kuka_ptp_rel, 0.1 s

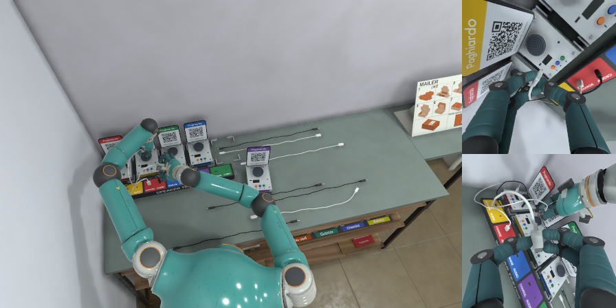R joints 99 1 -55 75 -145 56 -97, 502 349 237, 49 72 -49, 77 -10 62, 12, tips 0 -17 129, 12 12 131, -12 12 130. L joints 116 72 -108 68 -87 79 -104, 601 485 162, 6 37 -93, -54 -77 -34, 0, tips 0 5 144, 12 -11 147, -12 0 144. Torso joints 438. Base. Camera -234 -90 1388, 59 10 -80, 16 -99 -1

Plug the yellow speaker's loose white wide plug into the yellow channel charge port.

R: PTP_REL {A1 0.56, A2 -2.11, A3 -1.08, A4 -3.59, A5 0.79, A6 -1.35, A7 -1.79}
R: GRIP(0.0)
L: PTP_REL {A1 -1.75, A2 -1.14, A3 -1.06, A4 -3.24, A5 1.47, A6 -1.42, A7 -3.58}
L: GRIP(0.5)
